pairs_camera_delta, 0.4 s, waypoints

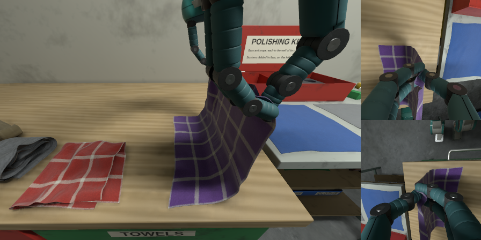R 78 -18 125, 26 81 52, -96 23 13, 0, tips 0 -6 143, 12 -1 144, -12 3 146. L 76 -155 336, 26 81 53, 97 -22 -14, 0, tips 0 4 145, 12 -2 147, -12 -1 147. Base. Head 0 33. Camera 1056, 0 -84 -54

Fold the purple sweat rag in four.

R: position x=+20 y=+18 z=+12 rotation rx=+0.0 ry=+0.4 rz=-0.6 thumb thumb_x=+0 thumb_y=+12 thumb_z=-7 index index_x=+0 index_y=-10 index_z=-5 middle middle_x=+0 middle_y=-14 middle_z=-7 | L: position x=+19 y=+19 z=+12 rotation rx=-0.1 ry=+0.5 rz=-0.8 thumb thumb_x=+0 thumb_y=-21 thumb_z=-12 index index_x=+0 index_y=+17 index_z=-10 middle middle_x=+0 middle_y=+17 middle_z=-9 | head pan=+0.7 tilt=+0.0
